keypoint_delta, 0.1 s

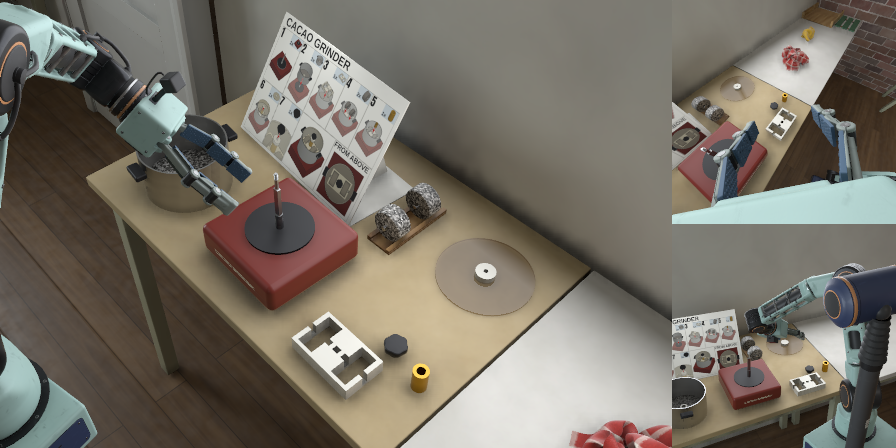R -154 782 815, 73 64 -25, -9 -27 -96, 93. Base. Camera 1160, 0 73 69, 100 0 0

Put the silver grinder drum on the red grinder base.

R481521529482503524517515542
